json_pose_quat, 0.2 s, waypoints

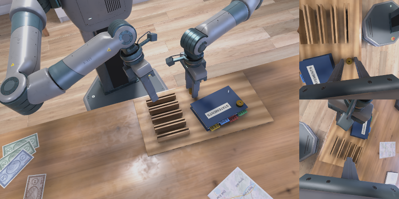R 566 14 143, 30 15 -94, 95 6 32, 0. L 525 191 24, 0 0 -100, -100 6 0, 42. Base. Camera 1074 -149 868, -57 16 -81, 41 90 -11
{"right": {"position": [0.566, 0.014, 0.143], "rotation": [0.062, 0.666, 0.726, 0.161], "gripper": 0.000}, "left": {"position": [0.525, 0.191, 0.024], "rotation": [0.002, 0.685, -0.729, 0.001], "gripper": 0.042}, "base": [0.000, 0.000, 0.000]}

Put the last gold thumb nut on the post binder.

{"left": {"position": [0.525, 0.192, 0.022], "rotation": [0.001, 0.685, -0.729, 0.002]}}
